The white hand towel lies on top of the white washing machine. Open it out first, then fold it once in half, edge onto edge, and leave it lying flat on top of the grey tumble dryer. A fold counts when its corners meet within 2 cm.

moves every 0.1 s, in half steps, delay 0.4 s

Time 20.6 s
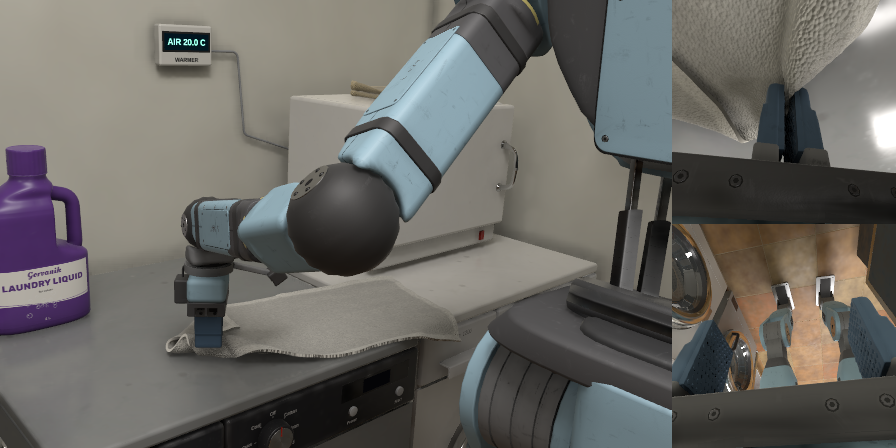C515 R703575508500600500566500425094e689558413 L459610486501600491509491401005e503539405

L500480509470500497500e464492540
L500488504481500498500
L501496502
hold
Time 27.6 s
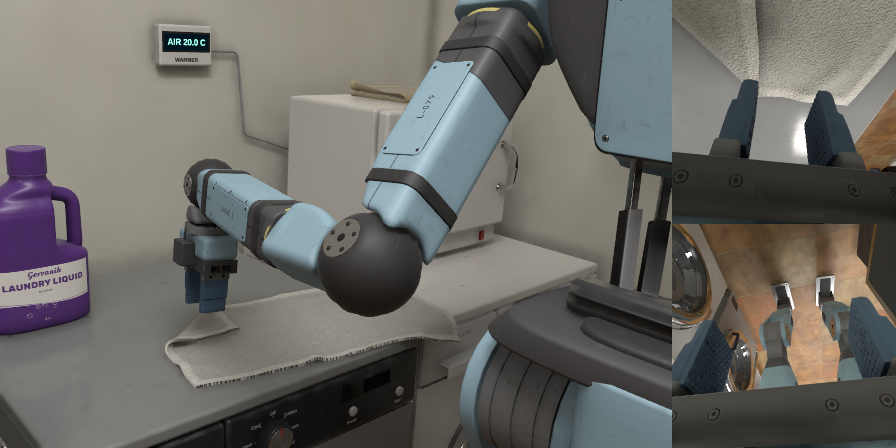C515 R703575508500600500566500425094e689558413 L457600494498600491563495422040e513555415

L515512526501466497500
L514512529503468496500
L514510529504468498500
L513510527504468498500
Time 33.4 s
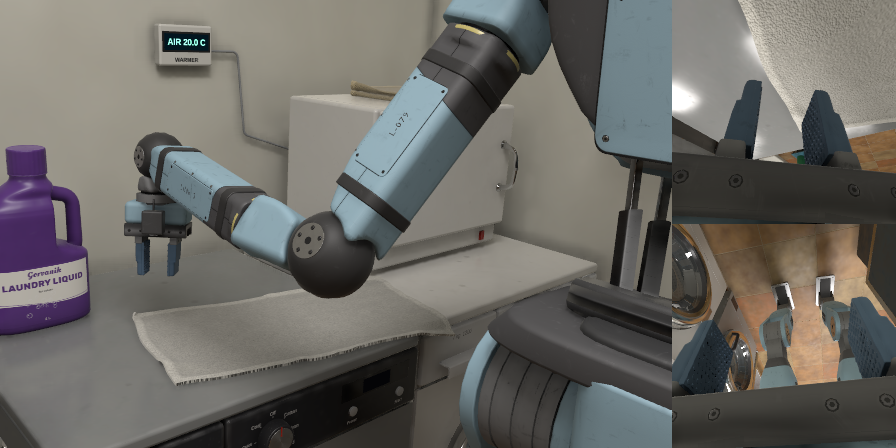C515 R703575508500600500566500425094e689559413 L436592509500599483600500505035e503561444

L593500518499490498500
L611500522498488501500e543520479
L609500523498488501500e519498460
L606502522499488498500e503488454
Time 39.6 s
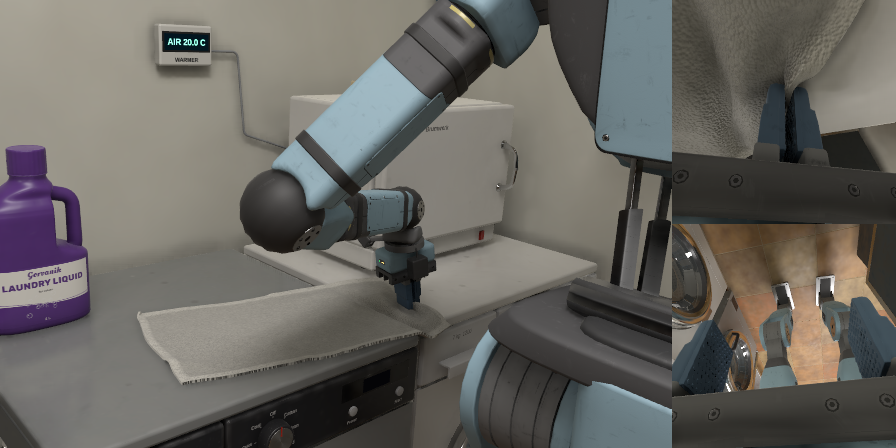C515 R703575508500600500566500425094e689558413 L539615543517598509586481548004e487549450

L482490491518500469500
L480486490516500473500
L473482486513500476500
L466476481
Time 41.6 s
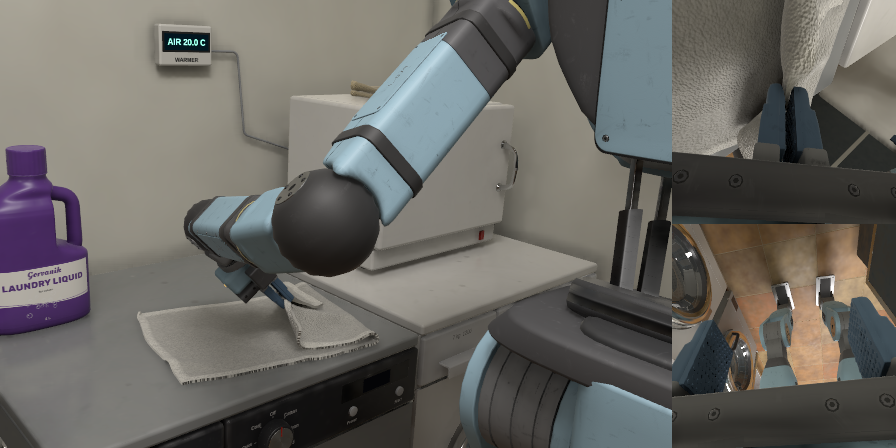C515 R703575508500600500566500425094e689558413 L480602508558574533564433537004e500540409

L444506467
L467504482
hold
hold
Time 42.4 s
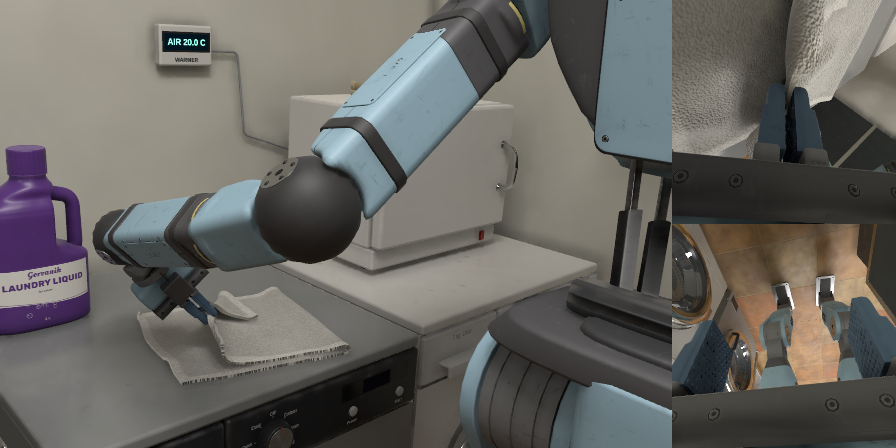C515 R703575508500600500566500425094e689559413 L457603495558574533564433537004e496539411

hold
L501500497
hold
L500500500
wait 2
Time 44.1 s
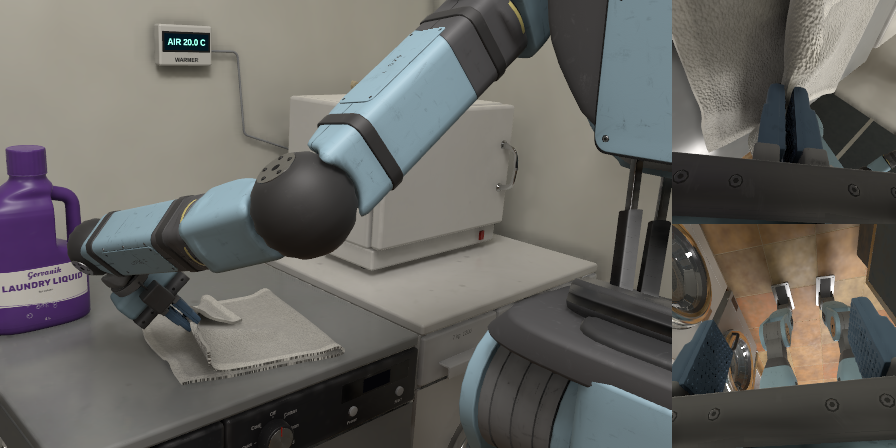C515 R703575508500600500566500425094e689559413 L450604488562570536561429535004e495538413

L495524509504500494500
L498516505
hold
L500500500
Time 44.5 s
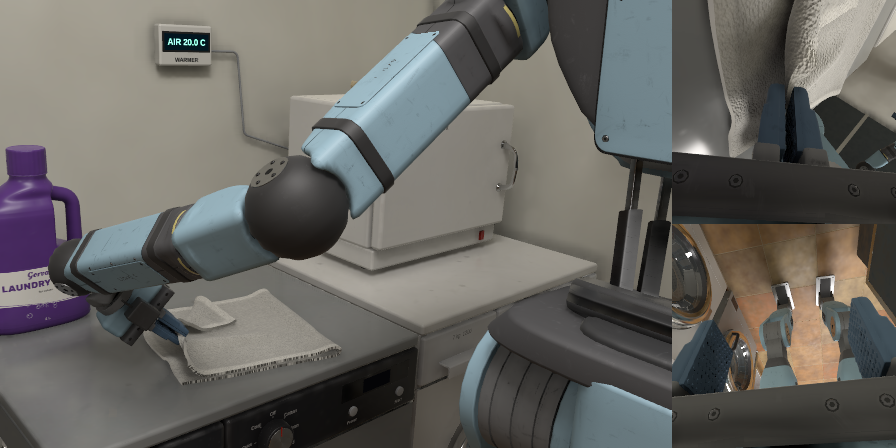C515 R703575508500600500566500425094e689559413 L448610488565566538557425533004e493541418

hold
hold
hold
hold
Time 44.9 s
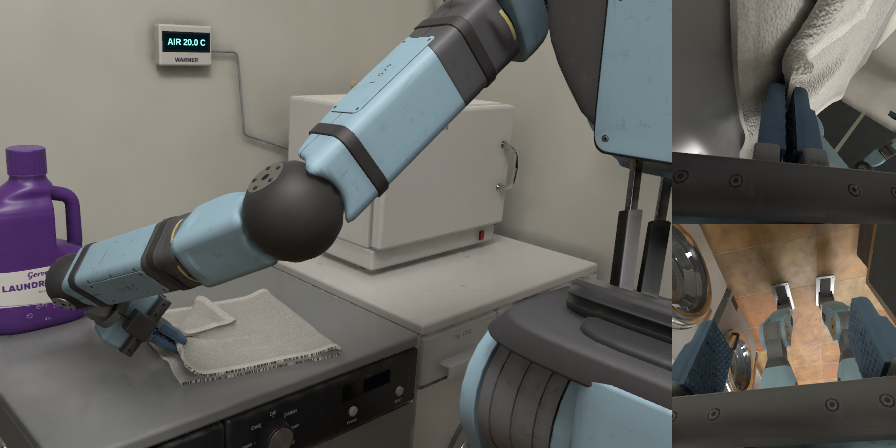C515 R703575508500600500566500425094e689559413 L447612489566564538556423532004e492542420

L500494500500500500540
L499490498500500500540
L497484499500500500538
L495478498
L489478492
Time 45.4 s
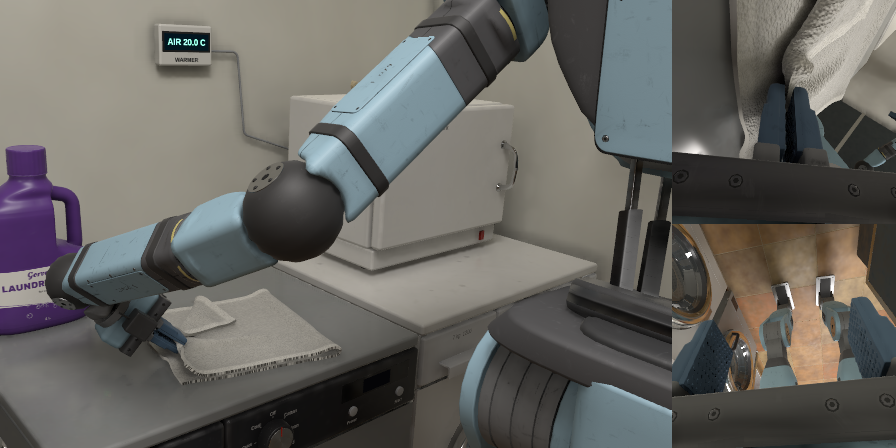C515 R703575508500600500566500425094e689559413 L447612489566564538556423532010e492541420

L481474489
L472468483
L468460475498500501500
L482462471491502509500
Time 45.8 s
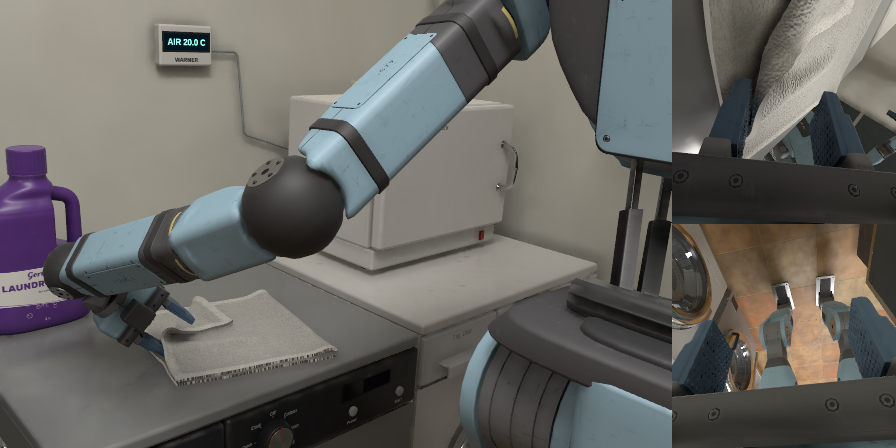C515 R703575508500600500566500425094e689559413 L446607488566565538556424532048e492540418

L503472470482504518500
L519476471477506522500e521480452
L527478469475506523500e533492453
L530480470475504523500e537498458
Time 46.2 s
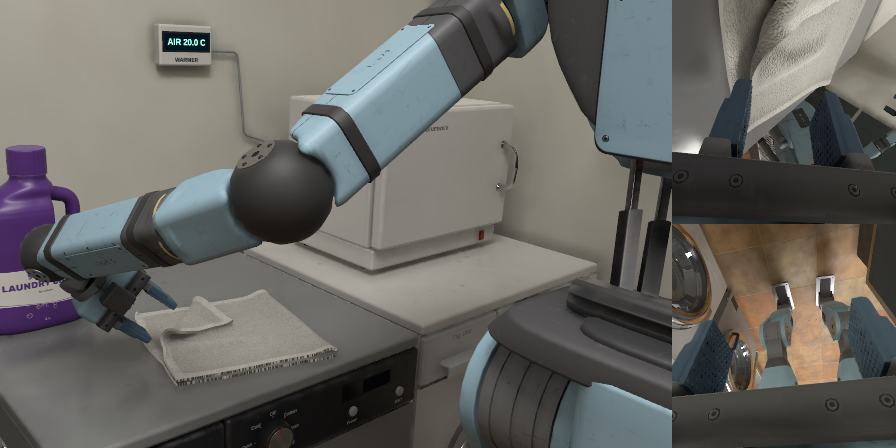C515 R703575508500600500566500425094e689559413 L441600483565567536558426534048e489534415

L528480471475504523500e537500462
L527478469474506524500e537504467
L527478469475506526500e535504468
L528478471476506525500e528490466
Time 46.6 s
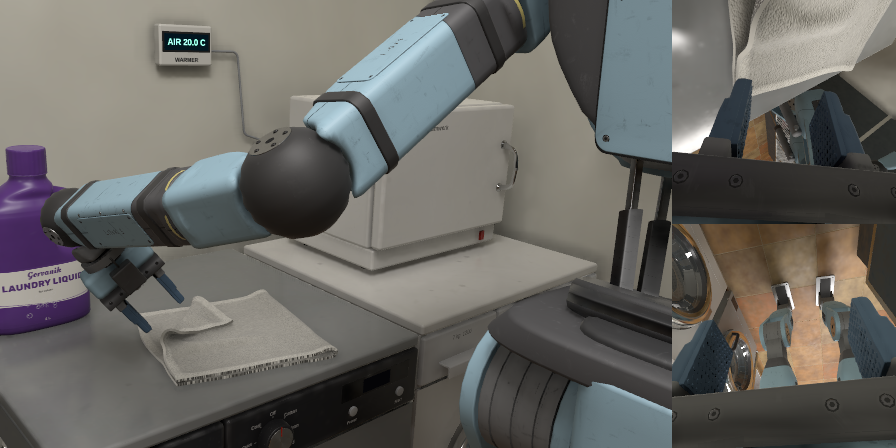C515 R703575508500600500566500425094e689558413 L446595477552583520571445544048e496531405

L527476469475506523500e518476467
L527476469474506524500
L526478470475504523500
L516486483486502513500
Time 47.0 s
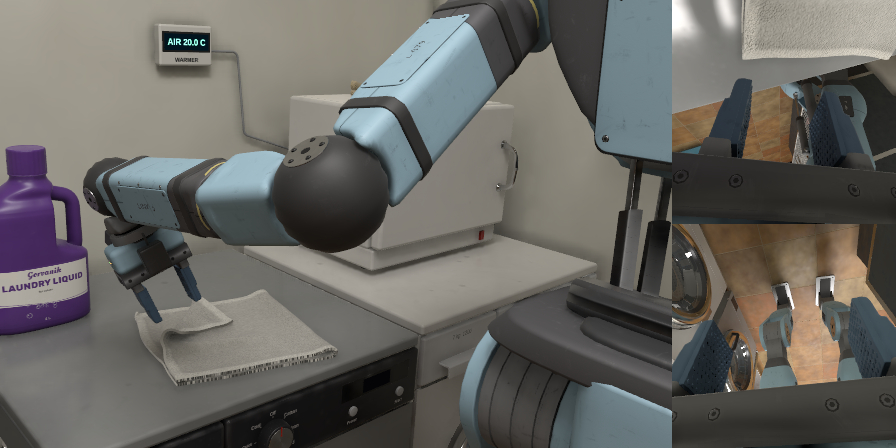C515 R703575508500600500566500425094e689559413 L452590470536593501581469549048e503531397

hold
L500500500
L500500500499500498500
L500500500
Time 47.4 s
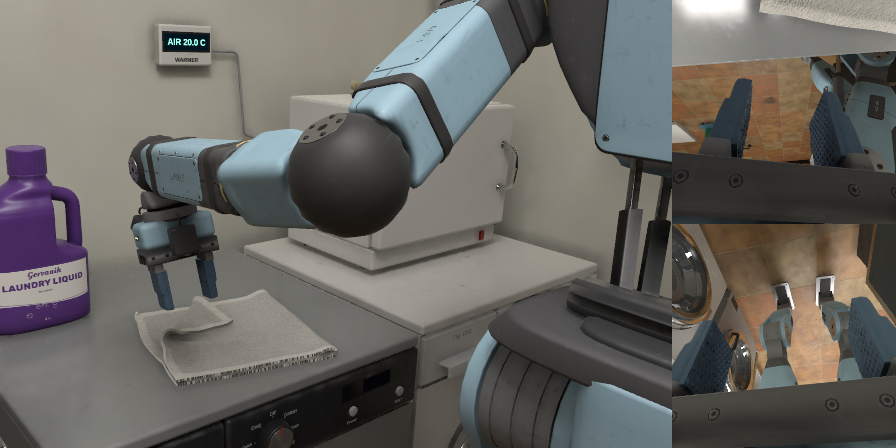C515 R703575508500600500566500425094e689558413 L457586464521597485586489550048e505526392

L501504506500502500492
L504516536505514502500
L505528566510528502500e489540538
L506534582511532504500e493558550
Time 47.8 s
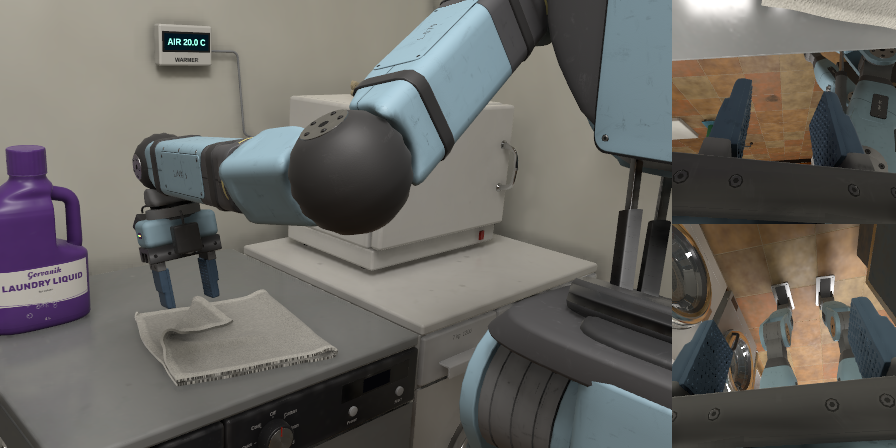C515 R703575508500600500566500425094e689558413 L457585464521596484586489550048e505525391

L507534583511532504500e488546548
L508534581511532504500
L508534581513532505500
L508534581513532505500
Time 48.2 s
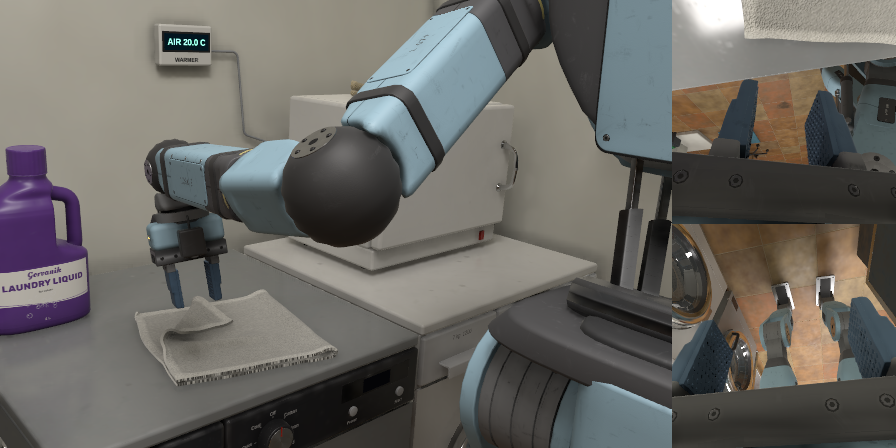C515 R703575508500600500566500425094e689558413 L458591476517598487593488534040e503533399

L508532581511532504500
L506532582511532504500
L507534579512532503500
L505542562511524504500
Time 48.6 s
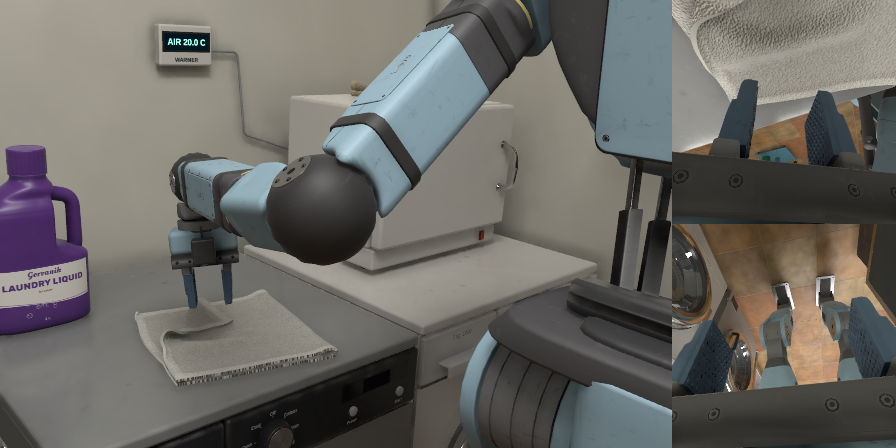C515 R703575508500600500566500425094e689558413 L459597492512599491599489512040e500537406

L504548540506516504500
L502548519
L500538504
L502522499
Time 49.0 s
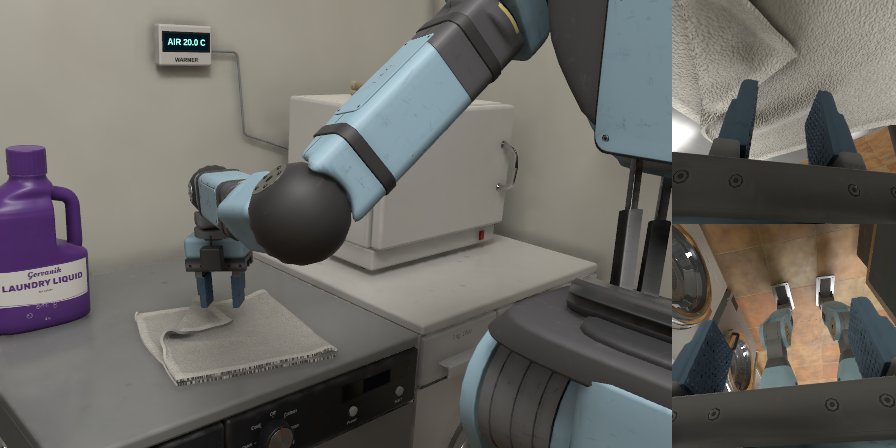C515 R703575508500600500566500425094e689558413 L461606510508600498599492486040e494543420

Le507508501
hold
hold
L494502501500500500460
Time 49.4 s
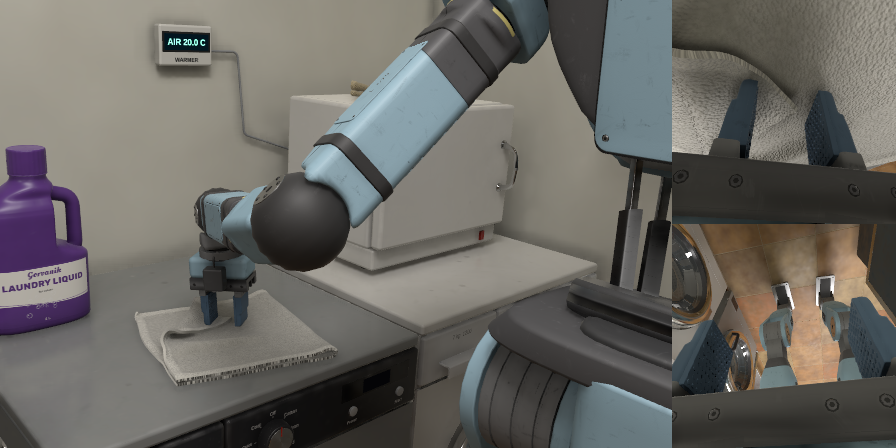C515 R703575508500600500566500425094e689558413 L461614513507600498598493482040e494545423

L487502502
L485500501
L487500500
L487498502
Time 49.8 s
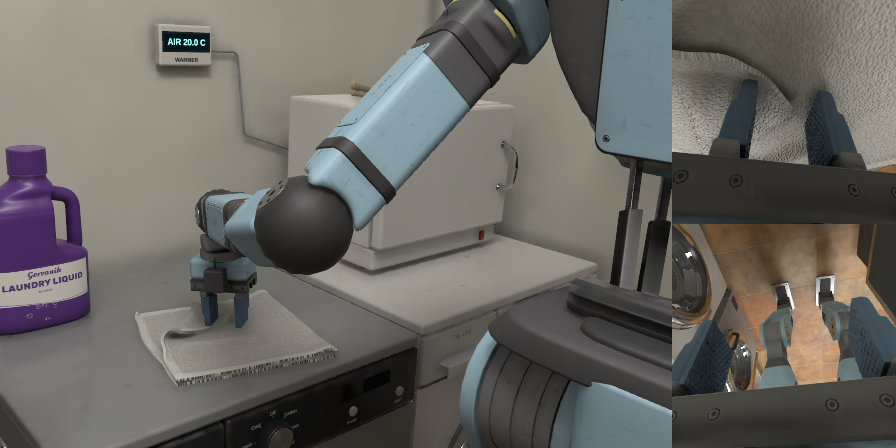C515 R703575508500600500566500425094e689559413 L461614513506600499598493482040e495546424

L488498503
L492498502
hold
hold
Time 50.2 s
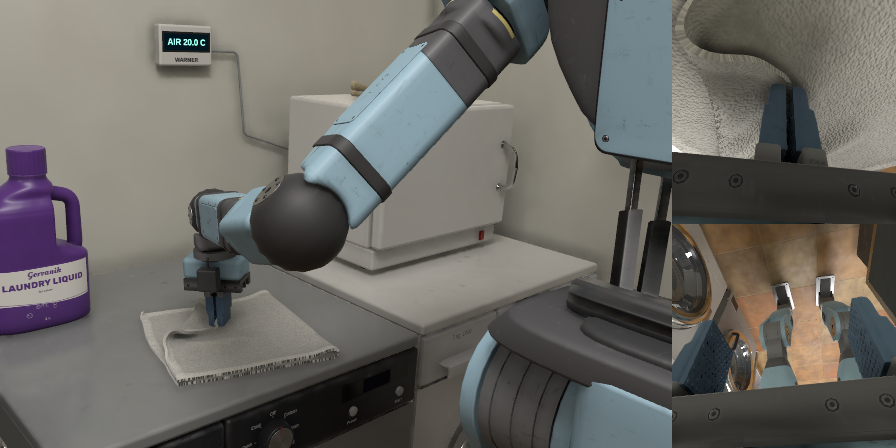C515 R703575508500600500566500425094e689559413 L458614513506600499598493482003e494545425

hold
L486486502
L471472505
L460468508
L452470510
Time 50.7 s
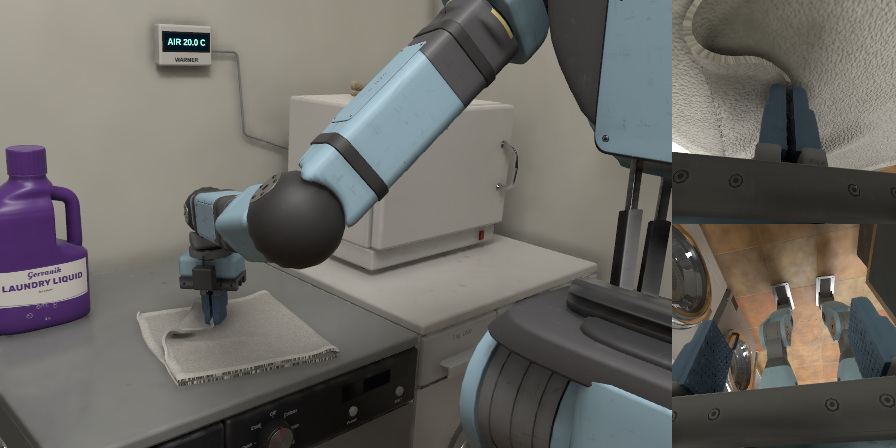C515 R703575508500600500566500425094e689559413 L457614514507600499598493482003e493545425

L445476511
L443486510
L444500509
L449512509
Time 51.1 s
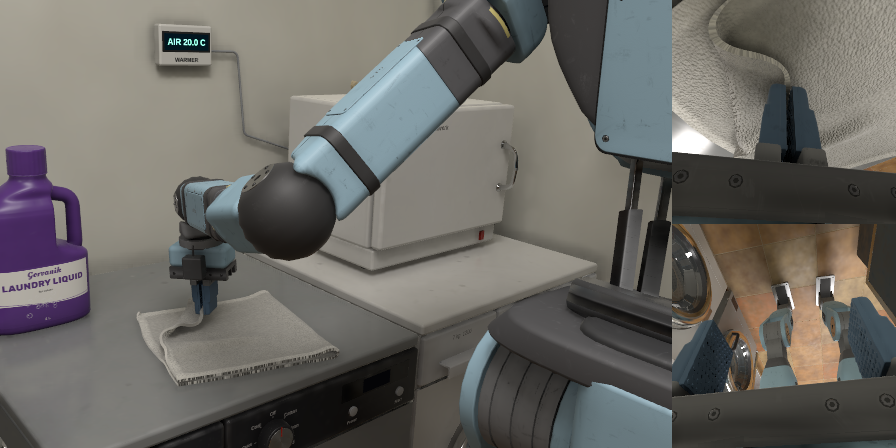C515 R703575508500600500566500425094e689559413 L450608515507600499598493482003e488542428

L452518510
L456520510
L473514504500500500500
hold
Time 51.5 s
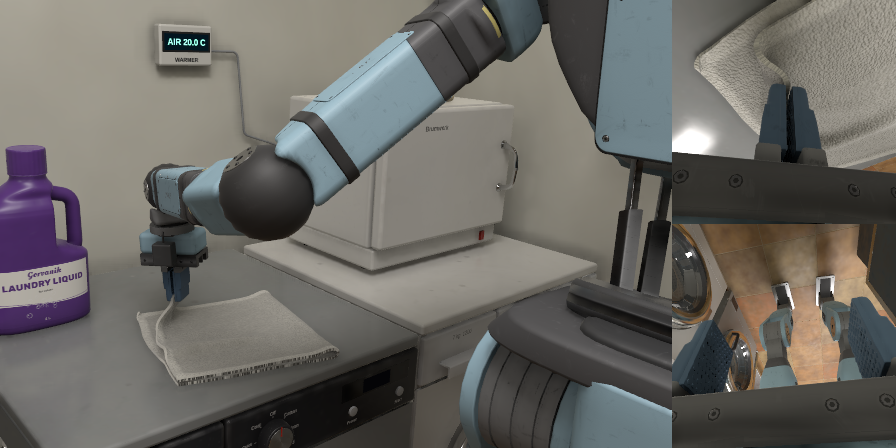C515 R703575508500600500566500425094e689559413 L438606517507600499598493482003e483539434

hold
hold
hold
L496500502500500500532
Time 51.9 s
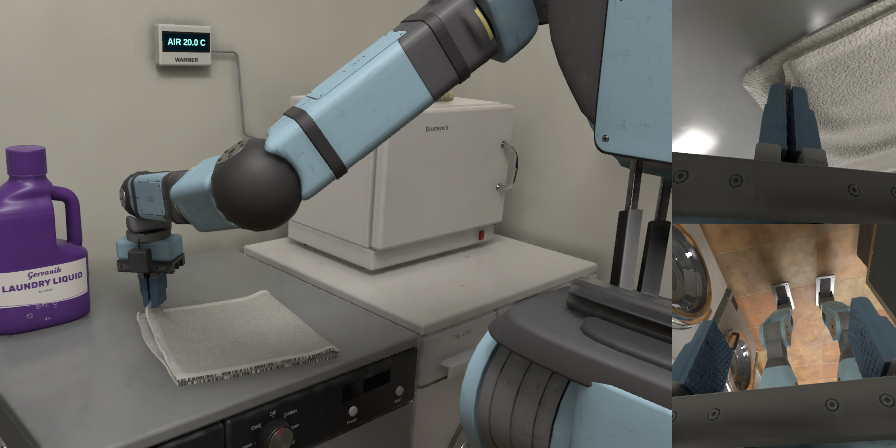C515 R703575508500600500566500425094e689559413 L430610519507600498598493482003e481539439

L492496502
L488490503
L487480502
L493456499
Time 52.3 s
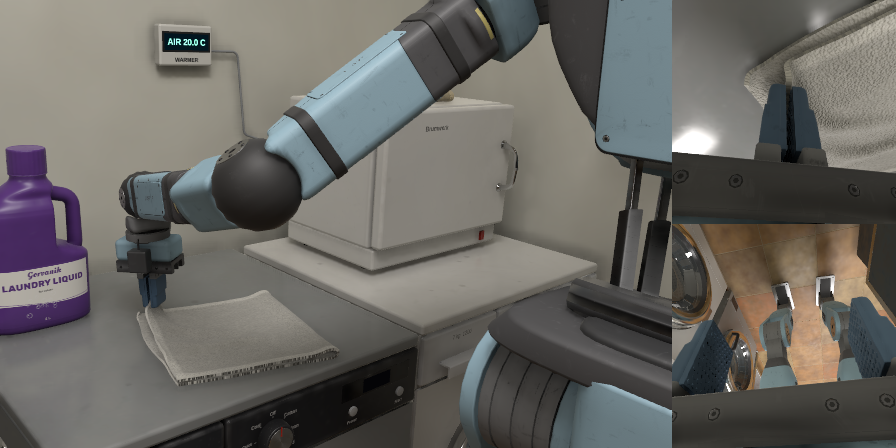C515 R703575508500600500566500425094e689559413 L431610518507600499598493482003e481539438

L499436494498498501500e503494483
L499440479493490503500e516510481
L499456465488480508500e511504477
L500470453483474510500e506492471
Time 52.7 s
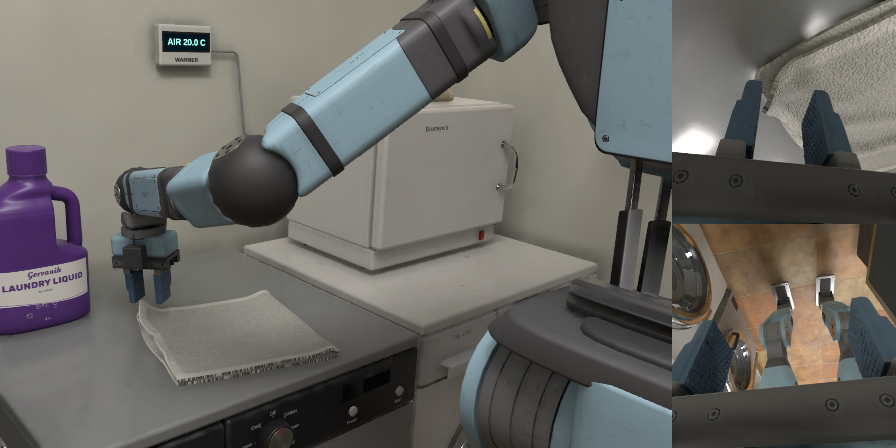C515 R703575508500600500566500425094e689559413 L428606519507600499598493482035e479537438

L500476453483474510500
L499486470489484505500
hold
hold
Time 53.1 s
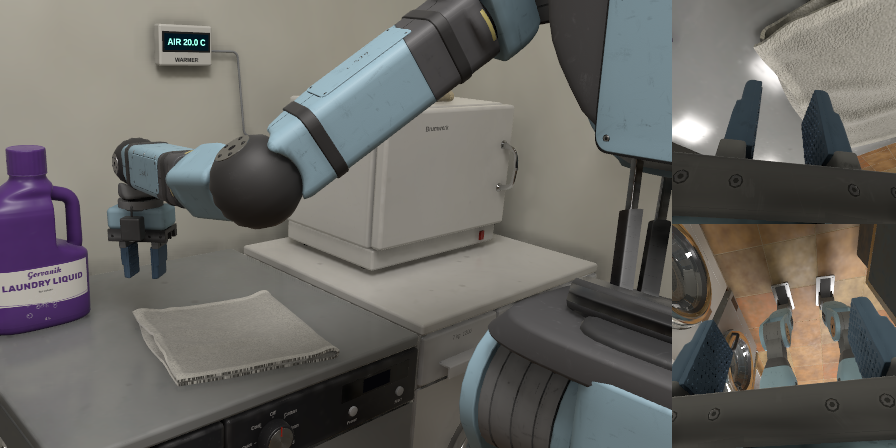C515 R703575508500600500566500425094e689558413 L428594513503600493600496493035e482537433

hold
L517486465500490500540
L533472429498480501540
L538464413498478501540
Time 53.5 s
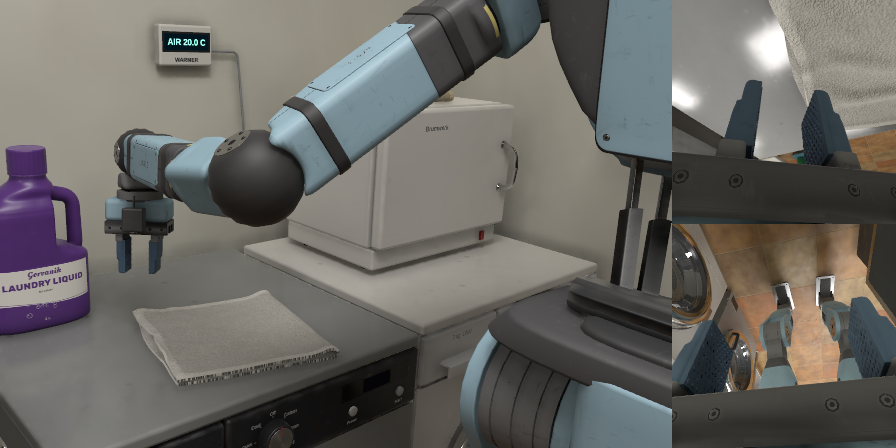C515 R703575508500600500566500425094e689558413 L428592508501599486600500503035e482536431

L540464417500478500534
L539468419499478498500
L536468418499478498500
L536468418499480498500e552492433
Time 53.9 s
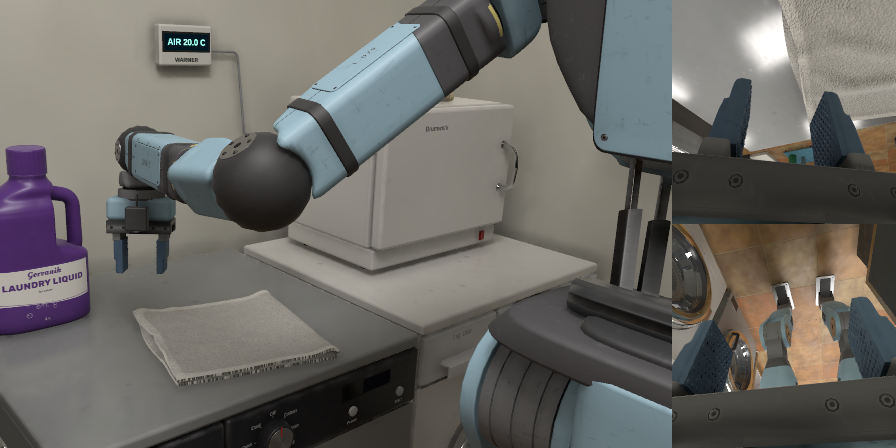C515 R703575508500600500566500425094e689558413 L431589501501599486600500510060e485535423

L540466417497480499500e557492437
L539466419497478499500
L534468424499478498500
L520482455
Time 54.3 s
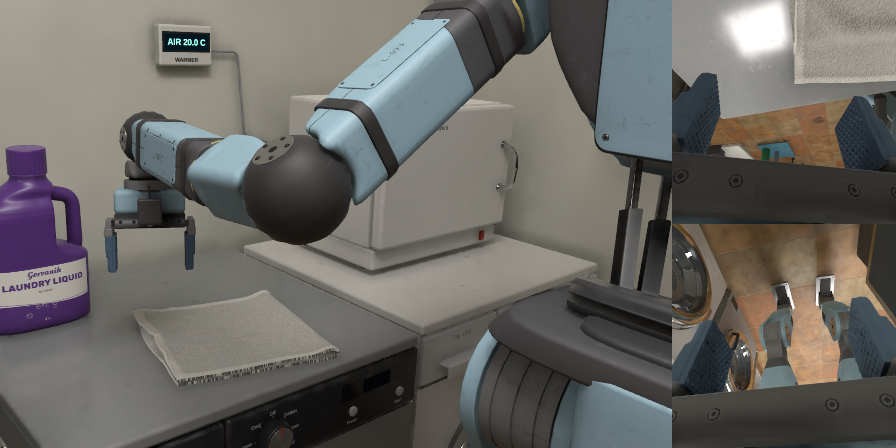C515 R703575508500600500566500425094e689558413 L440581483504599486596500526094e495533407

L507494486500496500500
L500502500
hold
hold
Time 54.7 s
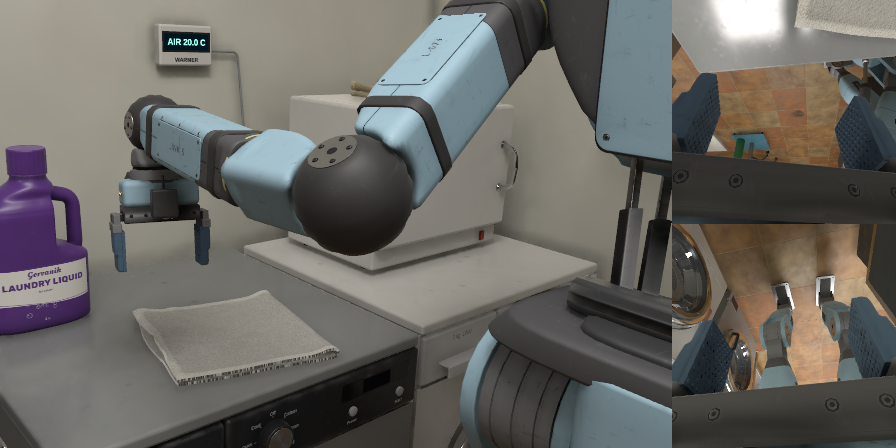C515 R703575508500600500566500425094e689558413 L449573463507599486590500543094e509530392

hold
hold
hold
hold
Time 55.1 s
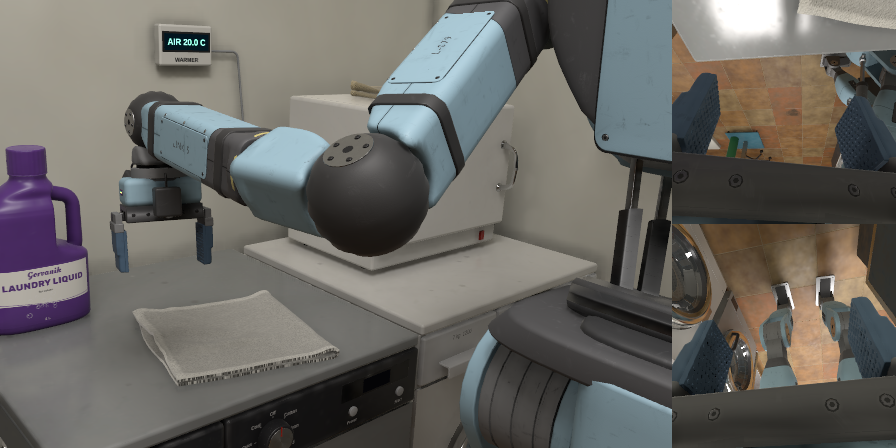C515 R703575508500600500566500425094e689558413 L449573463507599486590500543094e509530392

hold
hold
L500500500
hold
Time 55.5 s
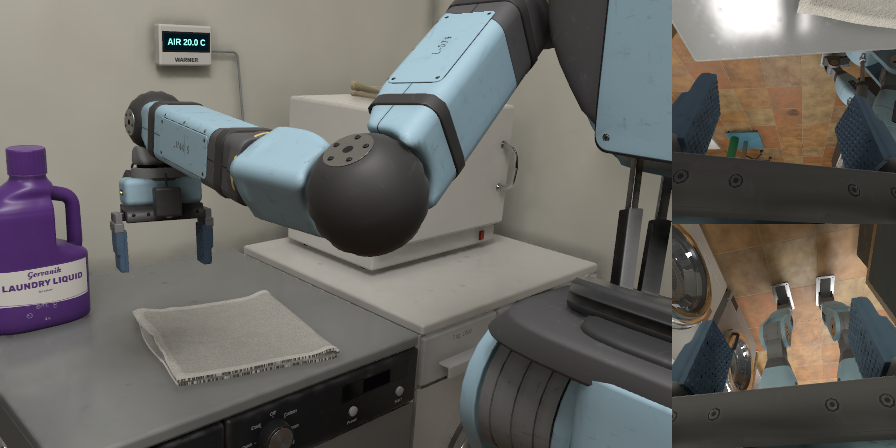C515 R703575508500600500566500425094e689558413 L449573463507599486590500543094e509530392

hold
hold
hold
hold
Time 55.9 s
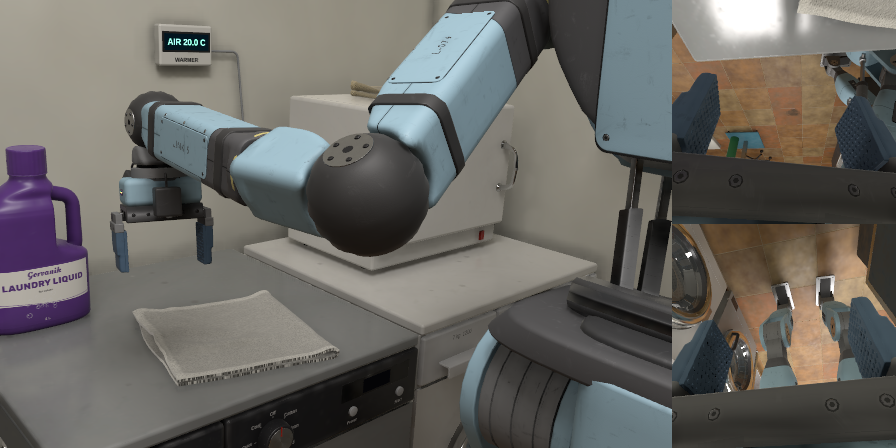C515 R703575508500600500566500425094e689558413 L449573463507599486590500543094e509530392

hold
hold
hold
hold
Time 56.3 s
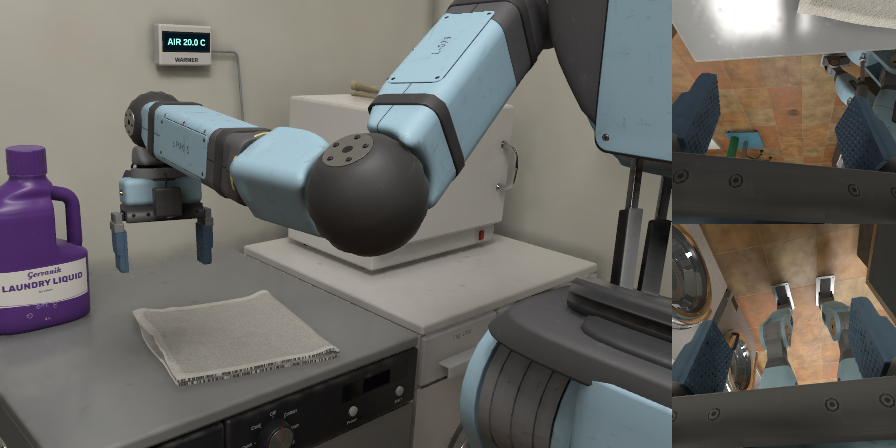C515 R703575508500600500566500425094e689558413 L449573463507599486590500543094e509530392

done
